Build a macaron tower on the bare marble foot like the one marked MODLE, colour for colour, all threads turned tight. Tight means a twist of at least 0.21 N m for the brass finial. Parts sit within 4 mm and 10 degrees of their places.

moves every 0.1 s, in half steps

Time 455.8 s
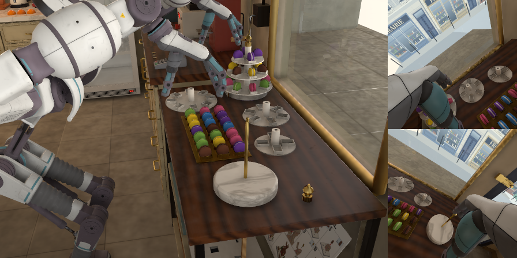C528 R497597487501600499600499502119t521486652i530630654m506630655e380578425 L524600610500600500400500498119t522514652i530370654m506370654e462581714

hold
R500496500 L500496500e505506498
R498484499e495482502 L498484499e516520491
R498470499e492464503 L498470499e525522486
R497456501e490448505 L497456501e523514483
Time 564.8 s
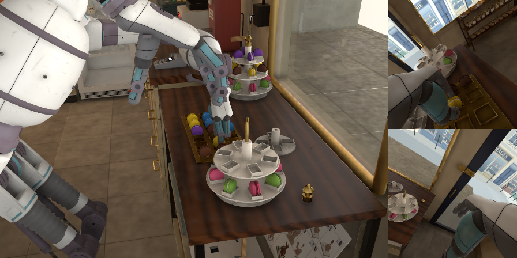C528 R491565404500600500600500502119t521486652i530630654m506630655e400596368 L518665538500600500482500598014t521466653i523418654m508446593e472601667

hold
Lt500496500i501504500
Lt500499500i500501500
Lt500498499i500502499m500500499
Lt500495499i500505499m500501496
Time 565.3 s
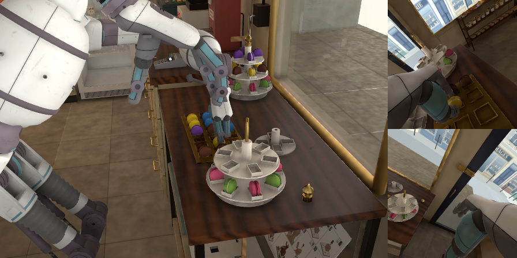C528 R491565403500600500600500502119t521486652i530630654m506630655e400596368 L518665538500600500482500598009t521462653i523421654m509446592e472601668

L500498500
L500494500m500500496
L500476500t501494499i501505499m500500496
L501452498m500500496
L497424484500484500500m500500496
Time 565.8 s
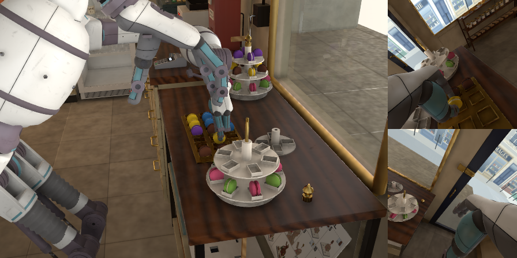C528 R491565404500600500600500502119t521486652i530630654m506630655e400596368 L519659538500600500481500598007t521461653i524421655m509446586e472600668

L495408464500462500500e518444486
L491406433500448500500m500500497
L491418407500446500500
L489434389500448500500m500499498
L491442383500450500500e567458386
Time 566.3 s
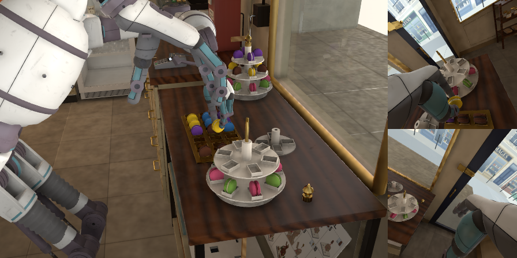C528 R491565403500600500600500502119t521486652i530630654m506630655e400596368 L517638518499600500441499581008t521461653i524421655m509446582e482587656

L492446379501450498500e567456369
L495446378501450498500e561456361
L499450378501450498500e554456347
L507450379501450498500e543456341
L526454381501446498500e532454337
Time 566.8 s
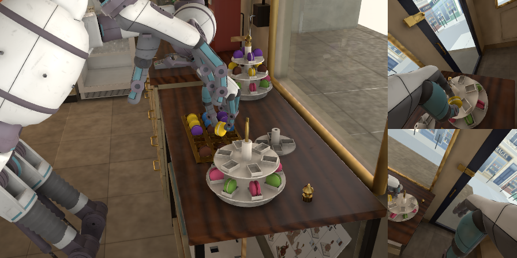C528 R491565404500600500600500502119t521486652i530630654m506630655e400596368 L517626491499600500415499552008t521461653i524421655m509445581e497576621

L544460389501442498500e521460339
L569480409501438498500e510474354
L584508431501436498500e503494373
L579544451501440498500e499514395
L558570464501446498500e497528407
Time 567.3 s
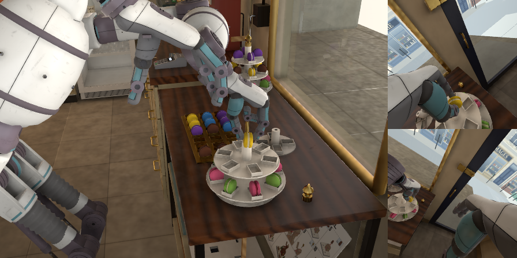C528 R491565403500600500600500502119t521486652i530630654m506630655e400596368 L535626469499600500400499498008t522461653i524421655m509445581e500572586

L533572474501458498500
L515558482501472496500
L504534491501486496500
L499516497501494498500
hold
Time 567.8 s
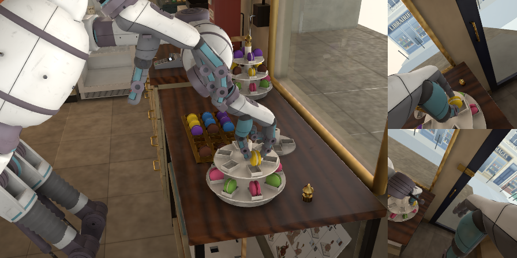C528 R491565403500600500600500502119t521486652i530630654m506630655e400597368 L538636465500600500402500479008t522461653i524421655m509445581e499578575

hold
hold
L502514501500498500500
L502526501500496500500
L500532500500496500500
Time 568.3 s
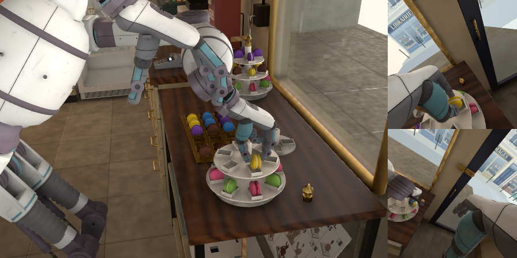C528 R491565403500600500600500502119t521486652i530630654m506630655e400597368 L538639466500600500402500478008t522461653i524421655m509445581e499579574

L500526500
L500516500
hold
hold
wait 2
Lt501497499i500503499
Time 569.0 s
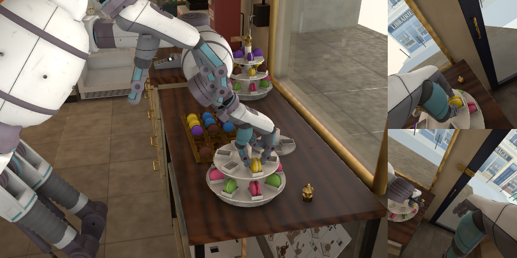C528 R491565404500600500600500502119t521486652i530630654m506630655e400597368 L538642466500600500403500477008t522461653i524421655m509445581e499582574

Lt501500500i500501500
Lt500501500i500499500
Li500499500
Lt500501500i500499500
Lt500501500i500499500
Lt500503500i500497500
hold
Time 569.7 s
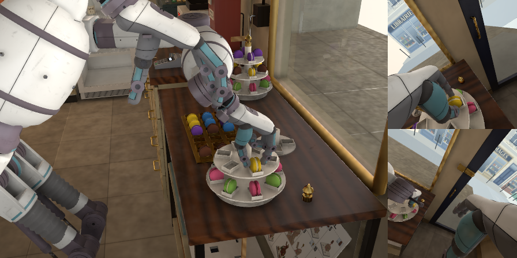C528 R491565404500600500600500502119t521486652i530630654m506630655e400597368 L538642466500600500403500477013t522465653i523418655m509445581e499582574

Li500499500m500501504
Lt500501500m500500507
L500484500m500500508
L500454500i499500500m500500503e499470502
L499418504500510500500m500500503e500450517
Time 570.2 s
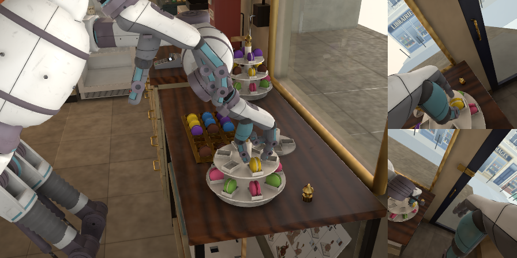C528 R491565403500600500600500502119t521486652i530630654m506630655e400597368 L538636466500600500403500478014t521466653i523417655m509446589e499580574

L495390513500530500500m500500503e501438548
L492382538500550500500e503442587
L486394570499560502500m500500502e502450625
L481430602499562502500
L477470624499564502500
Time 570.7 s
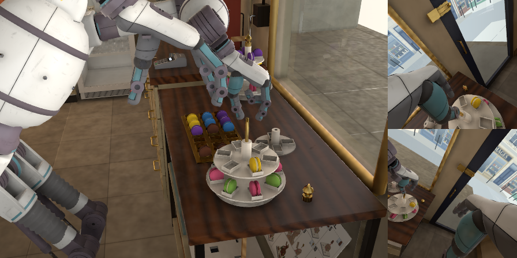C528 R491565403500600500600500502119t521486652i530630654m506630655e400597368 L535612481501600501403501523014t521466653i523417655m509446592e499567597

L472516631499566502500e480544687
L471550626499566504500e469558678
L467574616499566504500e459570664
L468588608499566504500e451574646
L468600597499566502500
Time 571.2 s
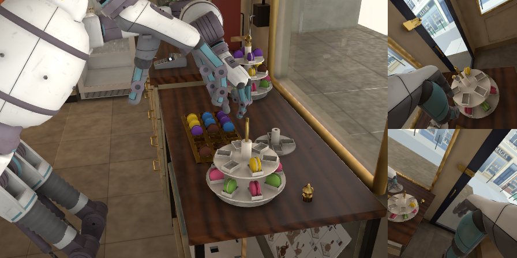C528 R491565404500600500600500502119t521486652i530630654m506630655e400597368 L527627510501600500431501572014t521466653i523417655m509446592e491581639

L471606587499568502500
L475616572500566504500
L482614558500562504500e465564553
L487600540499552502500
L493576525499538502500
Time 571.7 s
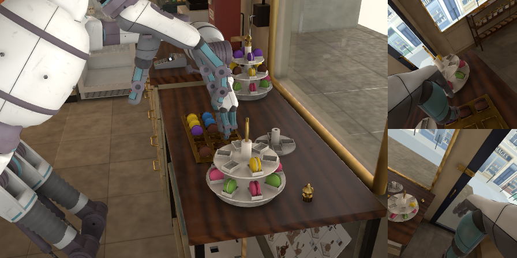C528 R491565404500600500600500502119t521486652i530630654m506630655e400597368 L521653525501600500475500597014t521466653i523417655m509446592e480597657

L495546513499524502500
hold
L499506502
hold
hold
hold
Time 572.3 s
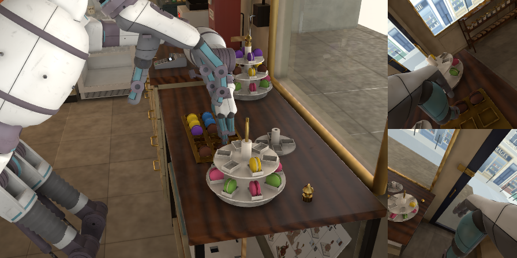C528 R491565403500600500600500502119t521486652i530630654m506630655e400596368 L521657526500600500482500598014t521466653i523417655m509446592e479602658

L501518498
L499536497
L499546497
L501540498e500512496
L500526500e499506497
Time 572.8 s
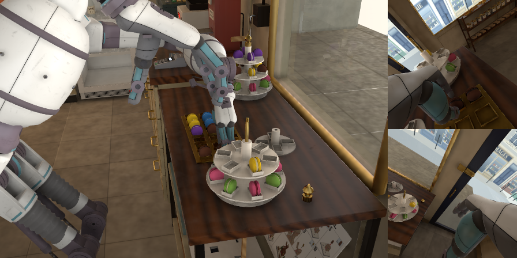C528 R491565404500600500600500502119t521486652i530630654m506630655e400597368 L521666526500600500482500598014t521466653i523417655m509446592e479605657

hold
hold
L500500500
hold
Lt500497500i501504500
Lt500495500i501505500
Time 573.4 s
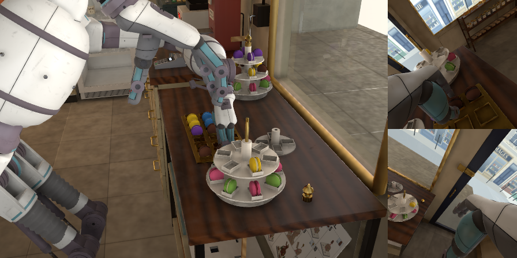C528 R491565404500600500600500502119t521486652i530630654m506630655e400597368 L521666526500600500482500598012t522465653i523419655m509446592e479606657

Li501505500
Lt500496500i500505500
Lt500498499i500503499
Lt501495498i501506498m500500497
Li501505498m500501496
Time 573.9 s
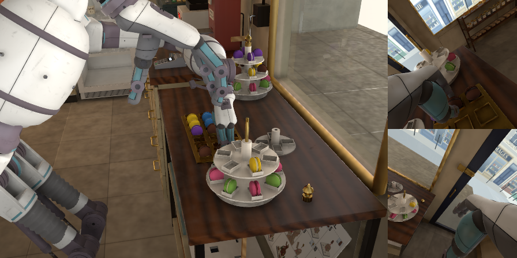C528 R491565403500600500600500502119t521486652i530630654m506630655e400597368 L521666526500600500482500598008t522463653i524422655m509446591e479606657

L500496500t501493499i501506499m500500496
L500482500m500500496
L500458500m500500496
L510430491500506500500m500500496
L523406479502512501500e526454471
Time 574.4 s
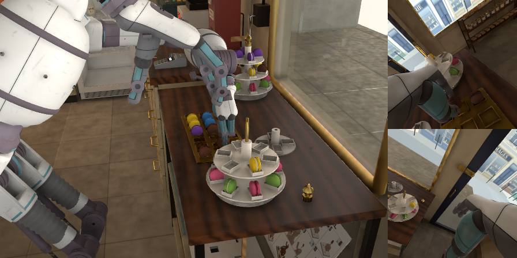C528 R491565404500600500600500502119t521486652i530630654m506630655e400597368 L522656525500600500485500599008t522462653i524422655m509446584e480602657

L543398459502518501500m500500497e540450445
L561406440500518500500e549456422
L572426423500518500500m500499498e553470400
L576440411500520500500e552478385
L571456398500522500500e550484367
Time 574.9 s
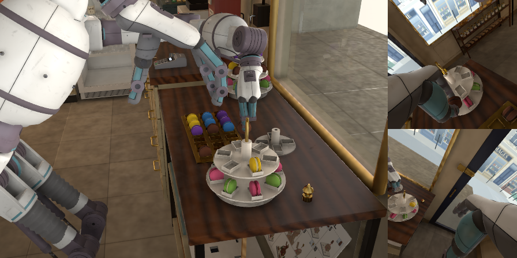C528 R491565404500600500600500502119t521486652i530630654m506630655e400596368 L538636508499600500502500600008t522462653i524422655m509445581e492593636

L560472386501524498500e543492358
L547490381501528498500e535498353
L534504382501530498500e526500352
L524514398501528498500e514506368
L519516422501524498500e504508393
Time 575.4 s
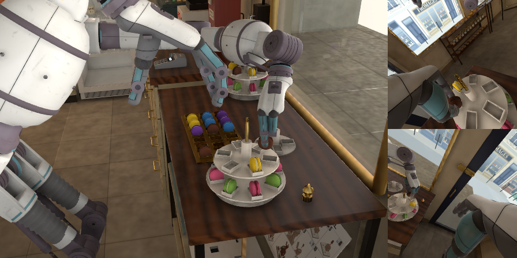C528 R491565403500600500600500502119t521486652i530630654m506630655e400596368 L549635480499600501526500597008t522462653i524422655m509445581e500592600

L515514454499518497500e501504430
L507508481
hold
hold
hold
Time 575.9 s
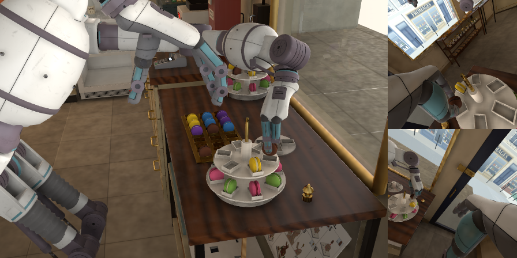C528 R491565404500600500600500502119t521486652i530630654m506630655e400597368 L550636476500600500531500595008t522462653i524422655m509445581e500593591

L503514503500492500500
L505528508500486500500
L505532508500488500500
L500524504500496500500
L497516497500506500500
